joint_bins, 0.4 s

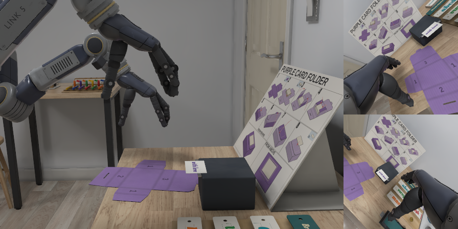R joints 86 70 -46 101 73 -98 0, 408 -456 262, 0 0 -100, 100 0 0, 96, tips 15 -12 123, 21 106 124, 4 106 125, -13 107 122, -28 104 102. L joints -74 54 44 79 -40 -81 1, 476 -170 130, 0 0 -100, -92 39 0, 96, tips 15 12 123, 21 -106 124, 4 -106 125, -13 -107 122, -28 -104 102. Torso joints 510. Base. Camera 276 -1094 363, 28 93 -22, 95 -30 -2

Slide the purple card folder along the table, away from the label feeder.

128 128 128 128 128 128 128 255 128 128 128 128 128 128 128 128 128 128 128 128 128 128 128 138 123 130 82 156 171 105 255 128 128 128 128 128 128 128 128 128 128 128 128 128 128 128 128 128 128 128
